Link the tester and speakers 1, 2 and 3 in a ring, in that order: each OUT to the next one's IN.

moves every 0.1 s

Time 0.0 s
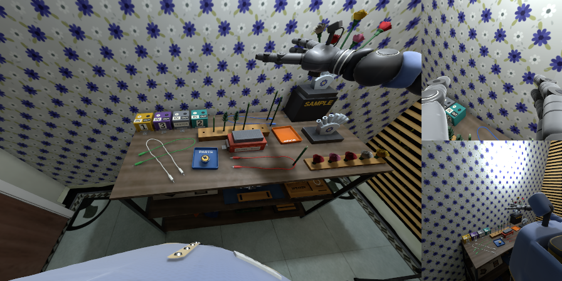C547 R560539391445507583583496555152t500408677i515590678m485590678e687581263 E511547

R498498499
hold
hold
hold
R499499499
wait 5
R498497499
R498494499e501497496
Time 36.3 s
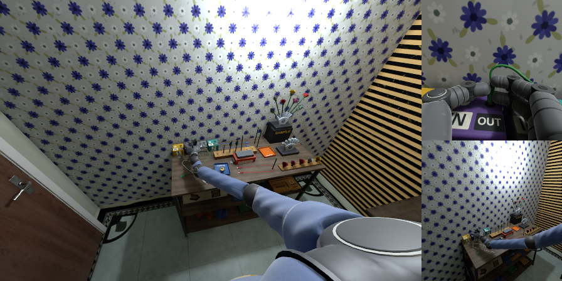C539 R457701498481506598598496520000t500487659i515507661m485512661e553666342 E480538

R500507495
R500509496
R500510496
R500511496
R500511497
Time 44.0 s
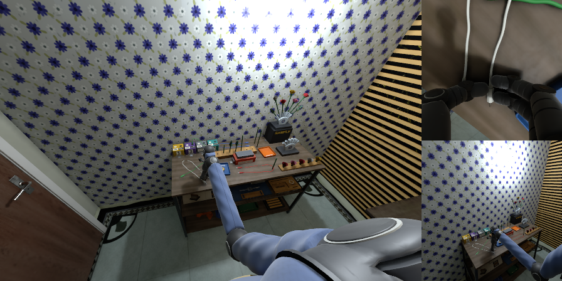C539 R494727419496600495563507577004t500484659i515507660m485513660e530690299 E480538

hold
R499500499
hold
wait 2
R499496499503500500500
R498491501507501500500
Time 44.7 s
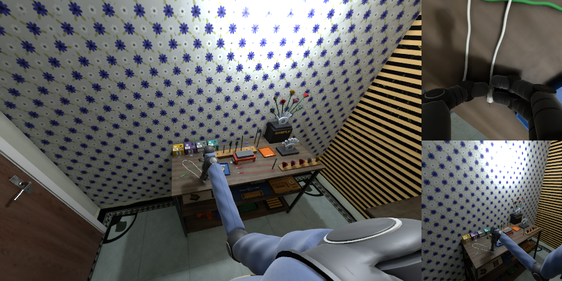C539 R493726419496600497563504577004t500484658i515508660m485513660e531690298 E480538

R495483505513502501500
R491477511518504503500m500497499
R485475521522508505500t500504499
R478473530526511506500t500504498i500496498
R474474537528513508500t500505498m500496498
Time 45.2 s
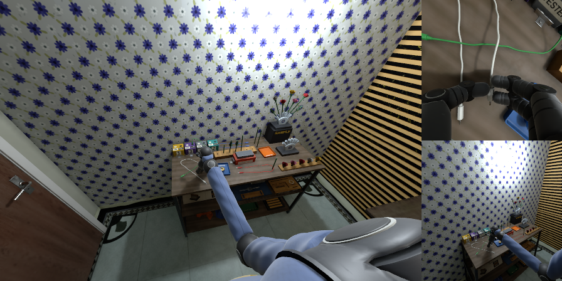C539 R485714432492593536574481565003t500485659i515508660m485512660e542693295 E480538

R471476542529514510500i500495498m500495498
R468479544529514512500t500506497i500495497
R467482544528514513500i500494497
R465483544527514515500t500507496m500494497e499492521
R465485545526514517500i500493496m500493497e478495514
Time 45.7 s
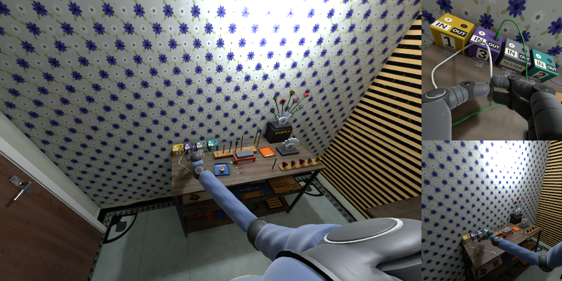C539 R468703458490561578592477530002t500485659i515507661m485512660e554688307 E480538

R464486546526512517500t500508496e464495510
R465486546526511516500e456492512
R468486547526510515500t500509495i500492496m500492496e453487518
R471485548525508513500e451481525
R476487543520506510500t500510494i500491495m500491495e455478528
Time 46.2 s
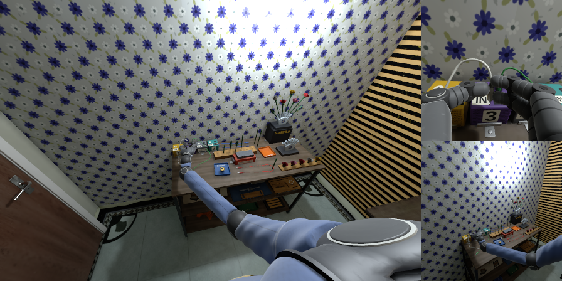C539 R451696485495519598600495506002t500485659i515507661m485512661e532683316 E480538

R482490535515504507500
R489494526509502504500t500511494m500490495
R494496518504501502500t500512493i500490494
R498497509
R499498502t500513492i500489493m500489494
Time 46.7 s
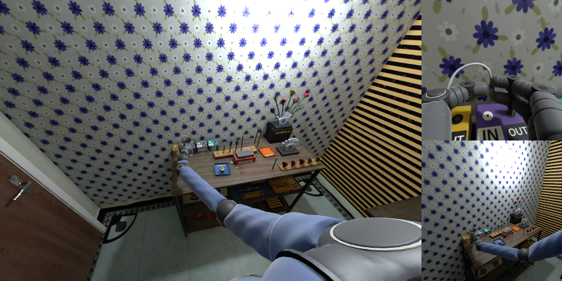C539 R447694495497507600600501503002t500485659i515507661m485512661e520674325 E480538

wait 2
R499498499t500514491i500488492m500488493
hold
R499497499
R500497499501500500500t500515491i500487492m500487493
hold
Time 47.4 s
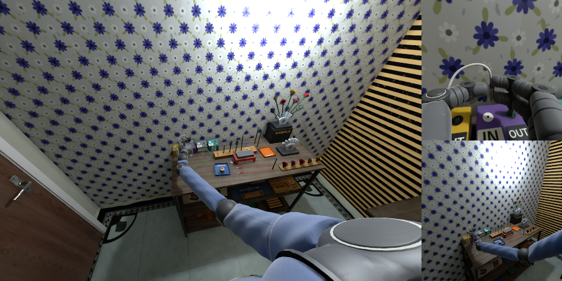C539 R447693496497507600600501503002t500485659i515507661m485512661e519674325 E480538

Rt500516490m500486492
Rt500517489i500486491m500485492
R499499498
R498504494
R497508490t500518488i500484490m500484491
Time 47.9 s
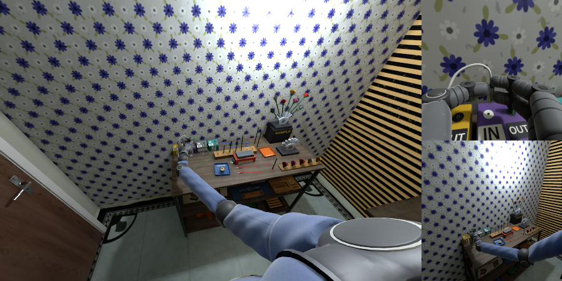C539 R447695494497507600600501503002t500486659i515507661m485512661e519675324 E480538

R497508492
R499506496t500519487m500483490
R500504498
R500502499t500520487i500483489m500482490
R500501500
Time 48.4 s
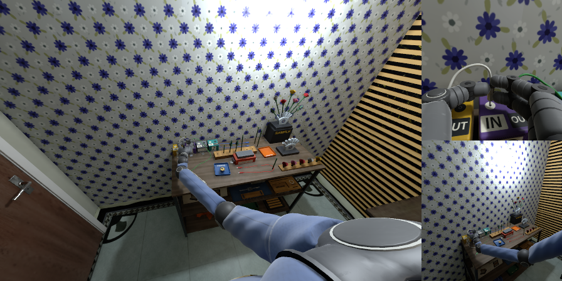C539 R447698493497507600600501503001t500486659i515507661m485512661e518675323 E480538

R500500500t500521486i500482488m500481489
R500500500
R499500500t500522484i500481487m500480488
R499500499
R500499498
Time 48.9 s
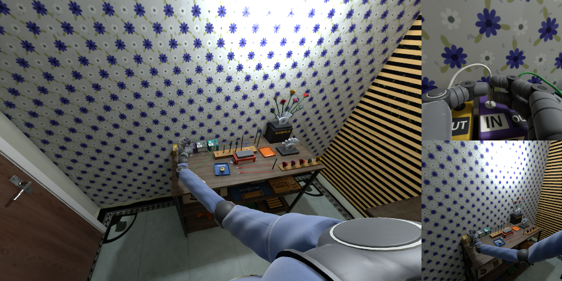C539 R447700494497507600600501503001t500486660i515506661m485512661e517675324 E480538

R500499497t500523483i500480486m500479487
R500500497
Rt500524482
hold
hold
R499501497
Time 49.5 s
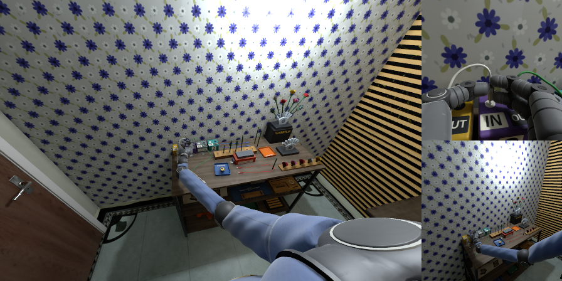C539 R447700494497506600600501503001t500486660i515506661m485512662e518675323 E480538

R499503496
R500504495t500525482m500478486
R500506494e501499502
R500505495
R500507497499500499500
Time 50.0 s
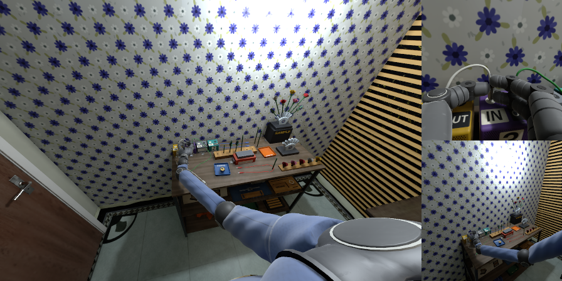C539 R447701493497506600600501503000t500486660i515505661m485512662e518675324 E480538

R500509497
R500511497
R500513497
R500515497
R501517497
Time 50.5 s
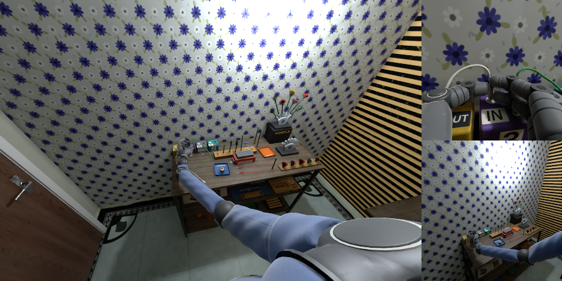C539 R446701494497506600600501503000t500486660i515505661m485512662e517675326 E480538

R499500500500500500500
hold
hold
Rt500525481i500480486
hold
hold
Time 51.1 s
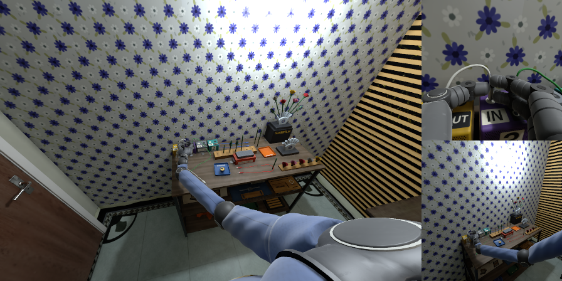C539 R446701493497506600600501503000t500486660i515505661m485513662e517675324 E480538

hold
R499499499t500522483i500483487m500480487
Rt500511491i500495494m500490493
R500498498t500499497i500508498m500501497
Rt500495499i500512499m500504498
Rt500495499i500512499m500505498
R499497499i500507500m500504500
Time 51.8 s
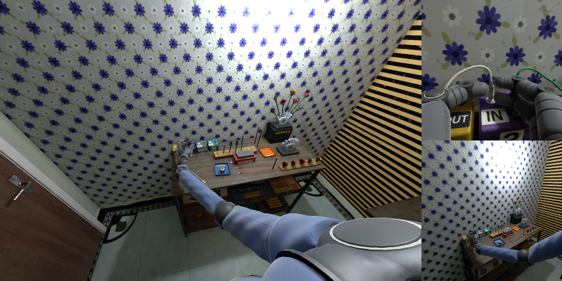C539 R447701492497506600600501503011t500482659i515515660m485515660e518675323 E480538

R499497504t500499500i500502500
R499497508
R500498506
hold
hold
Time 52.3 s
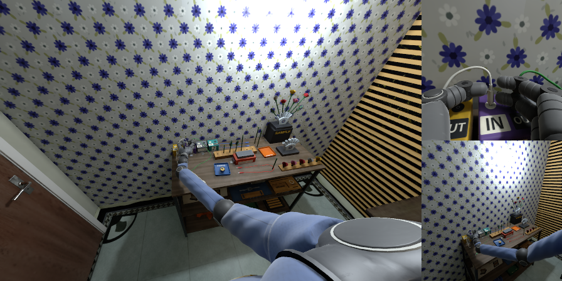C539 R446701495497506600600501503014t500481659i515518660m485517659e516673325 E480538

hold
hold
R499498499
Rt500505500i500496501m500497501
Rt500506500m500496501
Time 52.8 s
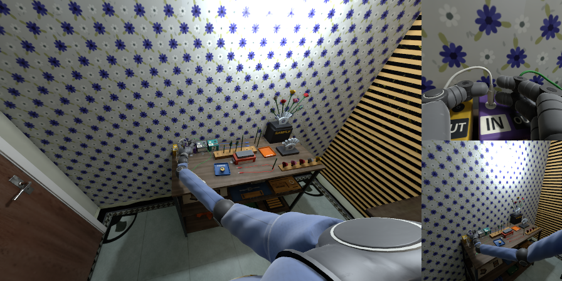C539 R446701495497506600600501503012t500482659i515517660m485517660e516673325 E480538

Ri500495500m500495500
Rt500499500i500495500m500500499
Ri500495500m500500499
Ri500495500
Ri500495500
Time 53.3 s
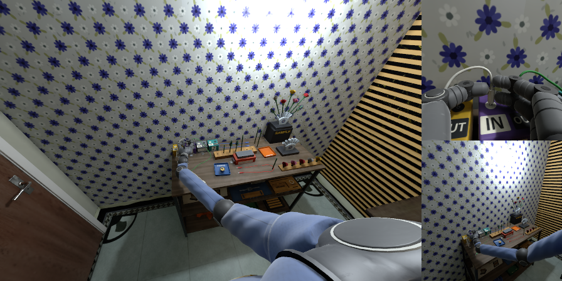C539 R446701495497506600600501503007t500483659i515509661m485516660e516673325 E480538

Ri500494500
Ri500494499
Rt500505497i500497497m500497498
Rt500514492i500491493m500490495
Rt500520487i500486489m500485492
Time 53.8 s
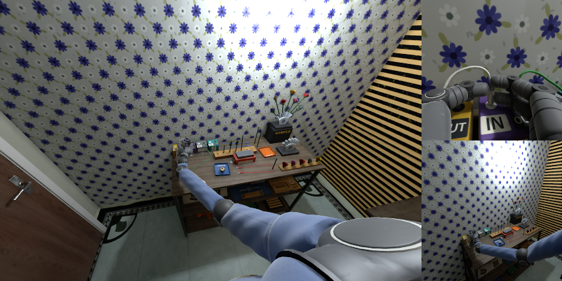C539 R446701495497506600600501503003t500485658i515506660m485513659e516673325 E480538

Rt500521487i500484489m500484492
Ri500483489m500484491
Rt500519488m500483491
Rt500519487i500482489
Rm500482490
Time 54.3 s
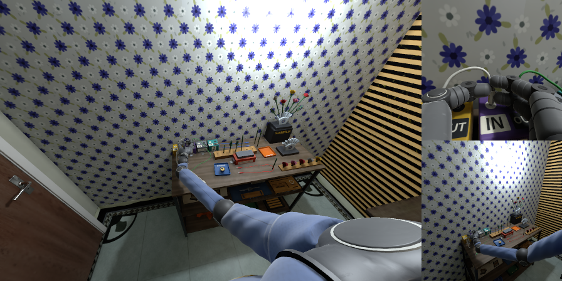C539 R446701495497506600600501503000t500488657i515506660m485513659e516673325 E480538

R500499499t500520486i500482488
R500503499
R500507499i500482488
R500510499
R500511498
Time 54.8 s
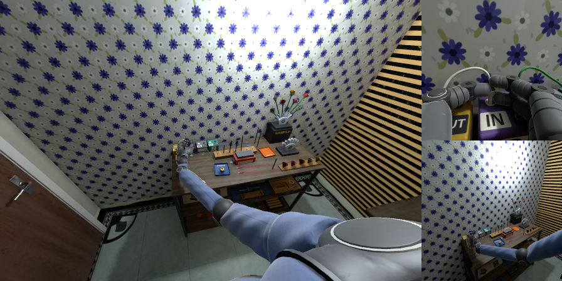C539 R446703496497506600600501503000t500488657i515506660m485513659e515673326 E480538

R500510498
R500512498
R500514498
hold
R500515498
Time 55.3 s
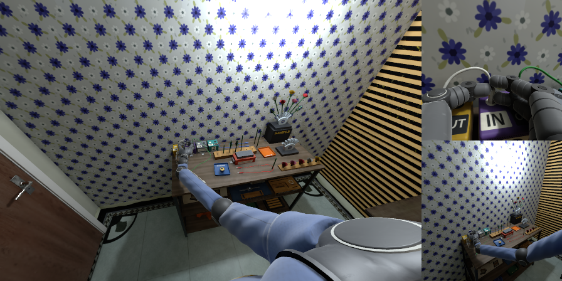C539 R446703497497506600600501503000t500488657i515506660m485513659e514672328 E480538

hold
R500514498
hold
hold
R501509497t500518488i500484489m500483491
R501505497t500508495i500496495m500492496
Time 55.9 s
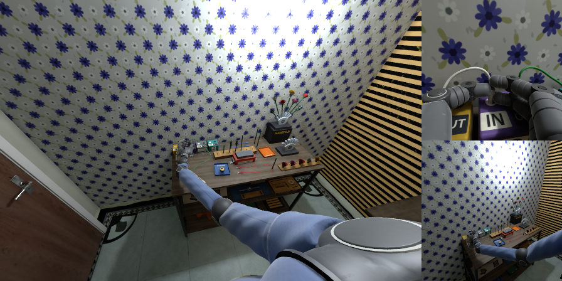C539 R446703497497506600600501503000t500487657i515506660m485513659e514672327 E480538

R501503497t500497500i500509499m500502500
R501501496t500492502i500513500m500506501
R501498493t500492502i500512500m500506501
R500492488t500493502m500506501
R500491479500500501500t500497500i500503500
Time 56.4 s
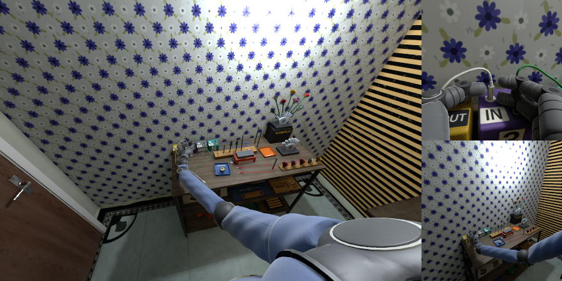C539 R447703493497507600600501503018t500479659i515519660m485519660e517675322 E480538

R500490471498499503500t500500499i500500501m500501500
R500489465492498508500t500501500i500499500m500499500e519519474
R500488462485497513500e518519471
R499491465479498516500e508515471
R499494469476499517500m500499500e496510476
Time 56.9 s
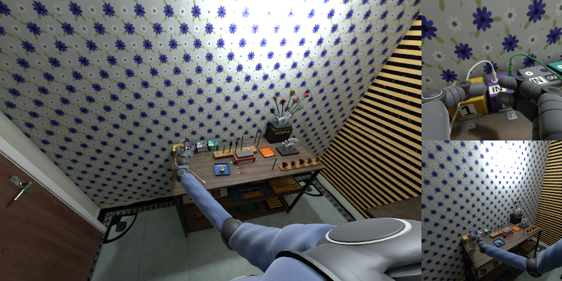C539 R446699474490531595597523503018t500479659i515519660m485520660e525685307 E480538

R498497469473500517500e486506479
R498501465472502516500e478503480
R497504457471504514500e473500482
R496507450470506513500e472498485
R495508446471509511500e477496492
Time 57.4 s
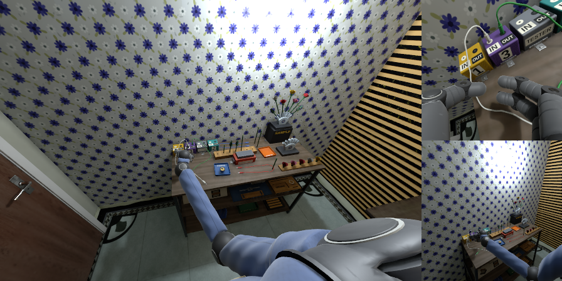C539 R446702451481570569587545478018t500479659i515519660m485519660e514688295 E480538

R493509445472512510500e487495503
R491509448473516509500e501493520
R491509453474519508500e515490538
R491510460474520505500e528483560
R491511466474520501500e533476572
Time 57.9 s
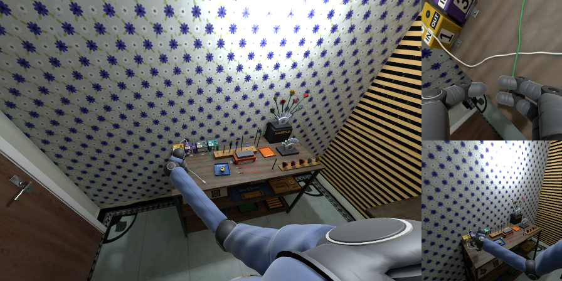C539 R442707426484590540567539438018t500479659i515519660m485519660e518685306 E480538

R494512477476516497500e524471566
R498511487479511495500e506475546
R499508493483506495500e493483525
R499505497488502496500e488489513
R500501499493500498500e489493506
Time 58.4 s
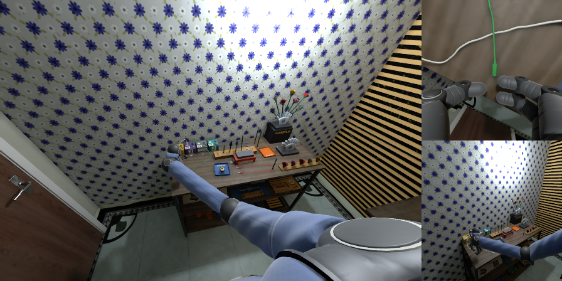C539 R440714418496599510556510418018t500479659i515519660m485519660e524674327 E480538

hold
R500499499
hold
hold
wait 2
R499499499
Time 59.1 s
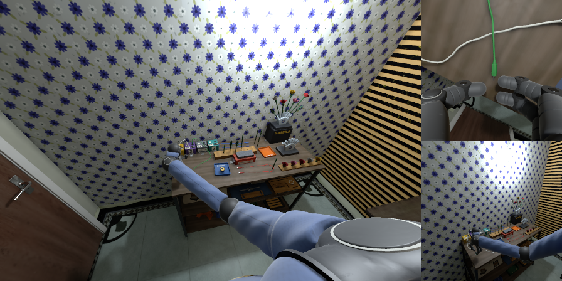C539 R440714418496600508556509418018t500479659i515519660m485519660e524674327 E480538

hold
hold
hold
R504504502499500499500
R509510505497499498500
R511515507496498498500
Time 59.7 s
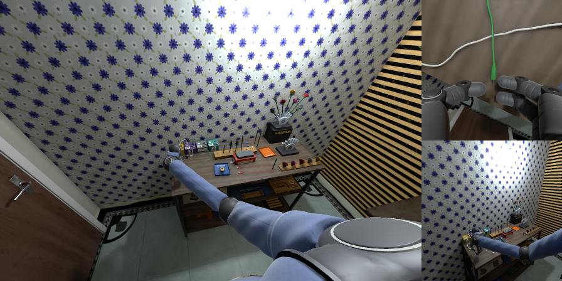C539 R442717419498600506556506418018t500479659i515519660m485519660e523674328 E480538

R512517507496498498500
R510516506497498498500
R508513504498499498500
R504509501
R501506500
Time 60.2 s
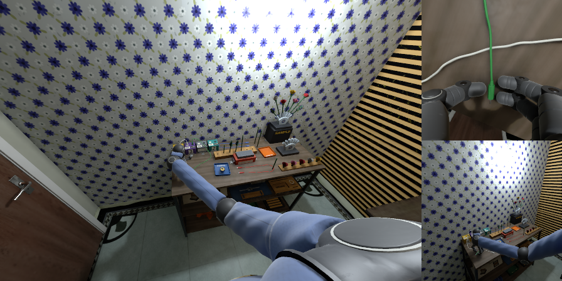C539 R447725422500600500559500419018t500479659i515519660m485519660e519673326 E480538

R500502499
hold
hold
hold
R499499499
hold
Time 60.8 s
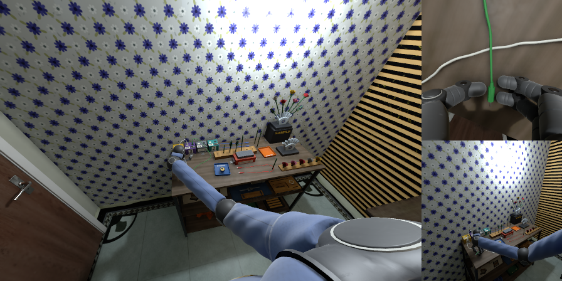C539 R447727423500600500559500419018t500479659i515519660m485519660e519674326 E480538

R499500499
R500500499
R500500498t500505500i500495500m500495500
hold
Ri500495500m500495500
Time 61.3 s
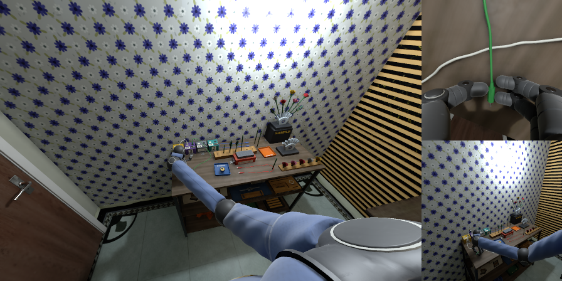C539 R447727422500600500559500419010t500483659i515515660m485515660e518674325 E480538

Rt500504500i500495500m500495500
R499500499t500499500i500495500m500499500
Ri500495500m500501500
Ri500495500
R500500499t500501500i500500499m500499500
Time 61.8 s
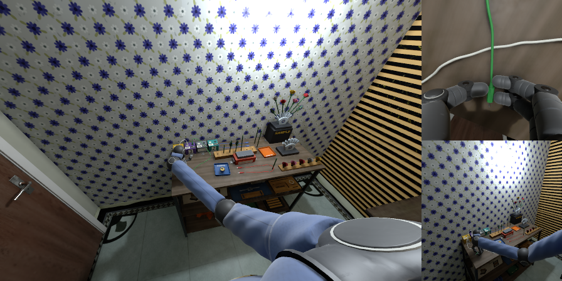C539 R447727423500600500559500419007t500483658i515509660m485514660e518674325 E480538

Rt500504499i500499499m500497499
Rt500507497i500497498m500495498
Rt500507496i500495497m500494497
Ri500494497m500494497
Rt500506497
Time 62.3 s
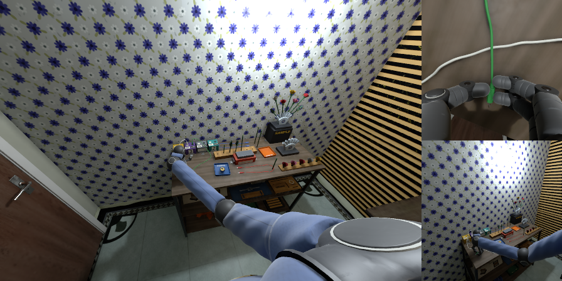C539 R447727423500600500559500419004t500485658i515510659m485513659e518674325 E480538

Rm500494498
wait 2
R500496500503499501500t500512494i500490495m500490495
R501491501506499501500t500519488i500484491m500484491
R503484504511497501500t500521486i500482489m500482489
R506478510517495501500t500518488i500484491m500484491
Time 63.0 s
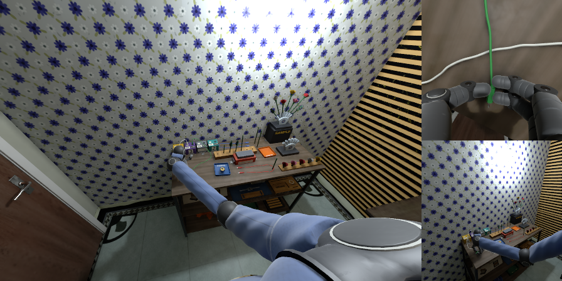C539 R448725423499600506560506420001t500487657i515509659m485512659e522676323 E480538

R512475518522492500500t500516490i500486492m500485492
R515472527526489498500t500518488i500484491m500484491
R518472534528487496500t500520487i500482490m500482490
R521474539530486493500t500521486i500481489m500481489
R523475542530485490500t500521485i500481488e516516473
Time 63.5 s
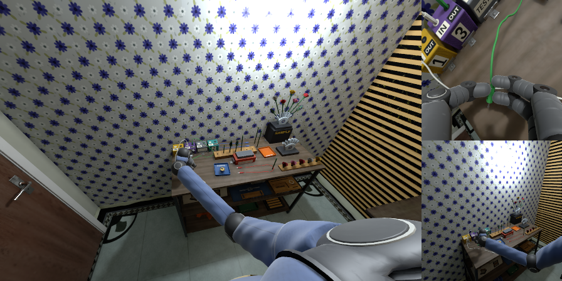C539 R455711439497588548574534443001t500487658i515509660m485512660e530684312 E480538

R523477545530485487500m500480489e527511485
R524480548529485485500t500522485e535506496
R524483549528485484500e541501505
R522486550527484484500e545496512
R518489550527483485500e545492518
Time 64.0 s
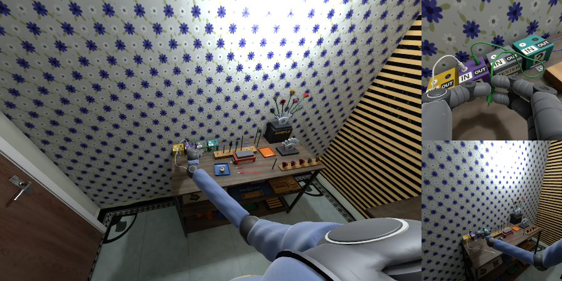C539 R469700466497554584594530484000t500487658i515508660m485511660e549686312 E480538

R514490551527483486500e541487524
R510491551527484487500e533482529
R505493546523486489500e519481531
R501495540518489492500e505482530
R497496530512494496500e495485524
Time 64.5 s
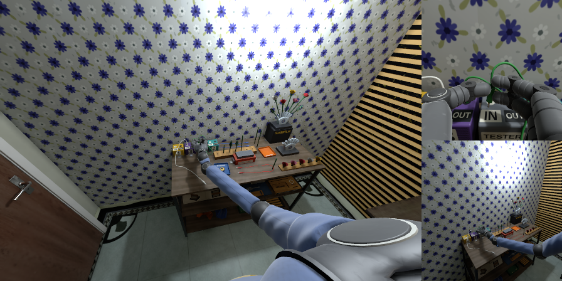C539 R473694495479512597598503520000t500487658i515508660m485511661e561677326 E480538

R495498520506497499500
R497498509
R499497502t500519487i500483490m500482490
Rt500516489i500486491m500485491
Ri500486492
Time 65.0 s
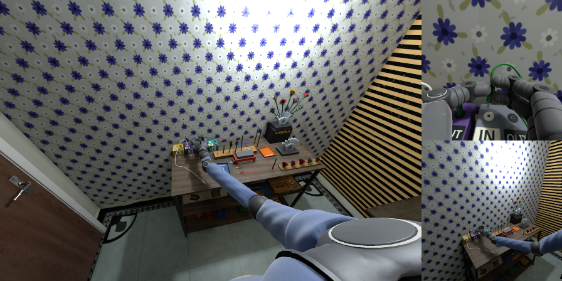C539 R472694501477507597597501523000t500487658i515508660m485511661e559675330 E480538

R500499499501500499500
R499501499502499498500
R499504498504499496500
R499504497505500496500
R499504497505500496500
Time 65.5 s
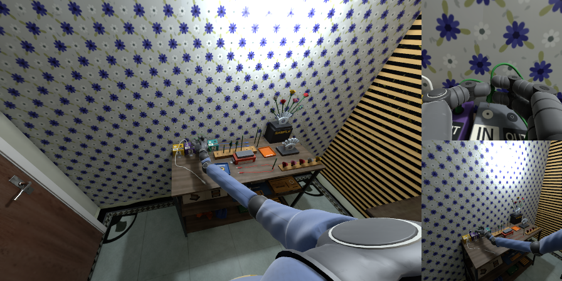C539 R472696501477503597597495524001t500487658i515508660m485512661e559675331 E480538

R499504498504500497500
R500505499
R499504498
R499503498
R499502499
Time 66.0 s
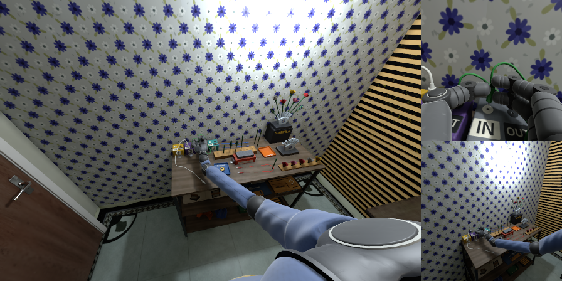C539 R472699500477501597597492523001t500487658i515508660m485512661e557675330 E480538

R499501500
R499500500
R500500500
R500500500
hold
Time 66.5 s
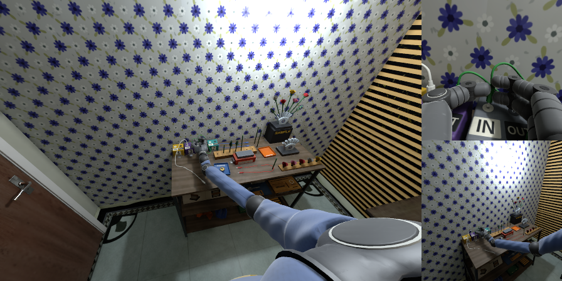C539 R472700501477501597597492523001t500487658i515508660m485512661e556675331 E480538

R500500499
R500501498t500518488i500484490m500483490
R500501497t500520486i500482489m500481489
R500502497497500499500t500518488i500484490m500483490
R500503496494500498500t500522485i500482488m500480488
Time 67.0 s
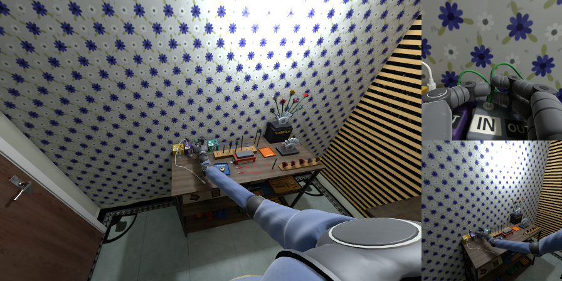C539 R472701501477503597597492524000t500487659i515508660m485511661e556675331 E480538

R500505495t500523483i500481487
R500507495498500499500m500480487e501498502
R500508496i500480488
R500508496
R500509496
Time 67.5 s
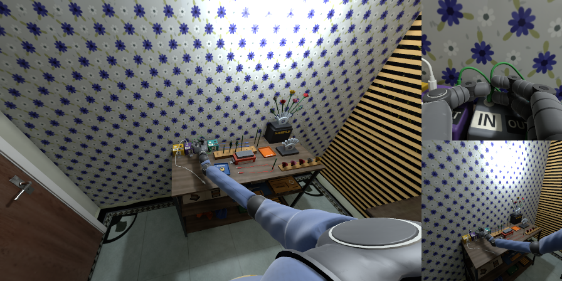C539 R472702501477506597597492524000t500487659i515508660m485511661e557675331 E480538

R500511496
R500513496
R500514496
R500512497
R500514497
